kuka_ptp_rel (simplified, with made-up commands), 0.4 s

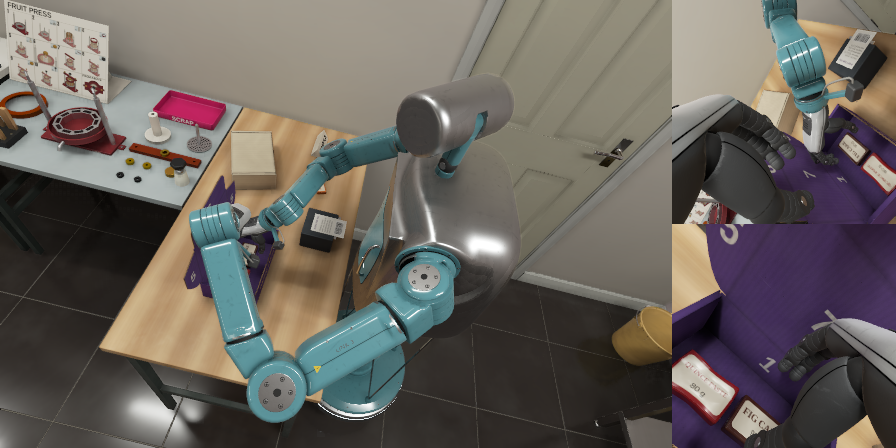R joints 52 14 -75 97 14 -84 72, 471 -2 120, 1 1 -100, 100 5 1, 69, tips 15 5 125, 21 88 126, 4 89 125. L joints 71 44 -47 108 94 -82 -43, 458 140 363, 26 -3 -97, 9 100 0, 35, tips 15 -22 124, 22 -72 125, 4 -72 125. Torso joints 379. Base. Camera 247 605 1070, -2 -63 -77, -97 -18 16

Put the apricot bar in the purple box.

R: PTP_REL {A1 -3.78, A2 18.83, A3 3.48, A4 17.26, A5 3.68, A6 3.93, A7 -5.03}
R: GRIP(68.8)
L: GRIP(34.6)
